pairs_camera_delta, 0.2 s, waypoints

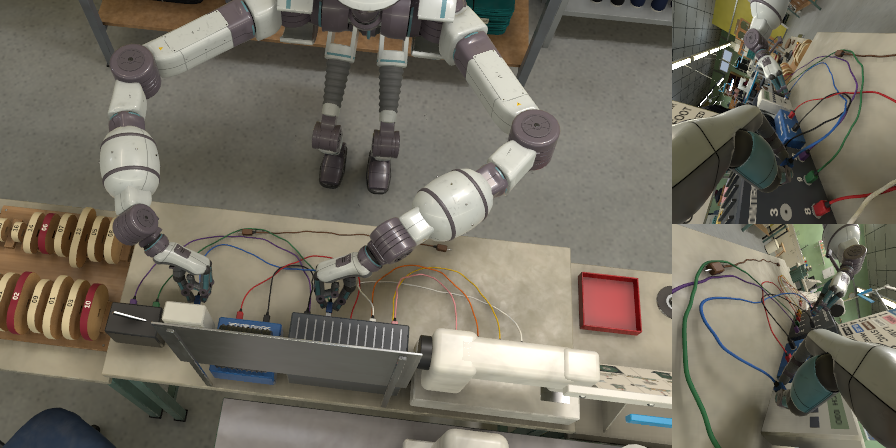R -358 186 1775, 3 86 51, 99 4 -12, 2, tips 20 43 153, 24 74 155, 9 56 79. L -14 194 1697, -13 81 57, 99 10 8, 2, tips 20 -43 153, 24 -74 155, 9 -55 79. Base. Camera 1757, 1 -42 -91

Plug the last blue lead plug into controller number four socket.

R: position x=-2 y=+10 z=+6 rotation rx=-0.1 ry=+0.2 rz=+0.2 grip=-2 thumb thumb_x=+2 thumb_y=+10 thumb_z=-3 index index_x=+1 index_y=-9 index_z=-3 middle middle_x=+0 middle_y=+0 middle_z=+0 | L: position x=+0 y=+12 z=+6 rotation rx=+0.0 ry=-0.2 rz=+0.1 grip=-2 thumb thumb_x=+1 thumb_y=-8 thumb_z=-2 index index_x=+1 index_y=+8 index_z=-3 middle middle_x=+0 middle_y=+0 middle_z=+1 | base forward=+0 left=+0 turn_left=+0.0
